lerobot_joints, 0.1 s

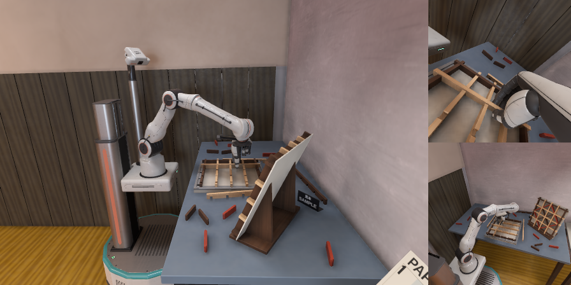R joints 28 30 83 2 110 -159, 575 -124 45, -1 10 -100, 4 99 10, 7, tips 21 52 177, 34 80 179, 9 81 178, -15 61 80, -31 59 72. Torso joints 350. Base. Camera 504 -1375 554, -4 96 -29, 100 3 -3
{"j1.pos": 27.9, "j2.pos": 29.5, "j3.pos": 82.7, "j4.pos": 1.9, "j5.pos": 109.7, "j6.pos": -158.6, "grip.pos": 5, "thumb_x.pos": 21.0, "thumb_y.pos": 52.3, "thumb_z.pos": 176.8, "index_x.pos": 34.0, "index_y.pos": 79.6, "index_z.pos": 178.8, "middle_x.pos": 8.9, "middle_y.pos": 80.7, "middle_z.pos": 178.1, "ring_x.pos": -14.6, "ring_y.pos": 60.9, "ring_z.pos": 79.6, "little_x.pos": -31.2, "little_y.pos": 59.3, "little_z.pos": 72.1, "t1.pos": 350.1, "forward.pos": 0.0, "left.pos": 0.0, "turn_left.pos": 0.0}

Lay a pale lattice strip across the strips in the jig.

{"j1.pos": 27.9, "j2.pos": 29.6, "j3.pos": 82.7, "j4.pos": 2.0, "j5.pos": 109.5, "j6.pos": -158.5, "grip.pos": 7, "thumb_x.pos": 21.0, "thumb_y.pos": 50.3, "thumb_z.pos": 176.8, "index_x.pos": 34.0, "index_y.pos": 81.6, "index_z.pos": 178.8, "middle_x.pos": 8.9, "middle_y.pos": 82.7, "middle_z.pos": 178.1, "ring_x.pos": -14.9, "ring_y.pos": 61.4, "ring_z.pos": 79.2, "little_x.pos": -30.6, "little_y.pos": 59.2, "little_z.pos": 72.1, "t1.pos": 350.0, "forward.pos": 0.0, "left.pos": 0.0, "turn_left.pos": 0.0}
